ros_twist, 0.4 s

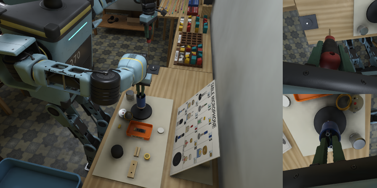R 392 9 174, 1 -2 -100, -100 -2 -1, 12. L 371 301 364, 1 0 -100, -34 -94 -1, 31. Base. Camera 582 -687 889, -18 68 -71, 97 24 -2

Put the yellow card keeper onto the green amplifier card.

right_twist: {linear: {x: -0.077, y: -0.103, z: -0.004}, angular: {x: 0.00, y: -0.01, z: 0.00}}
right_gripper: {position: 0.030}
left_twist: {linear: {x: 0.000, y: 0.000, z: 0.000}, angular: {x: 0.00, y: 0.00, z: 0.00}}
left_gripper: {position: 0.000}
cmd_vel: {linear: {x: 0.000, y: 0.000}, angular: {z: 0.000}}
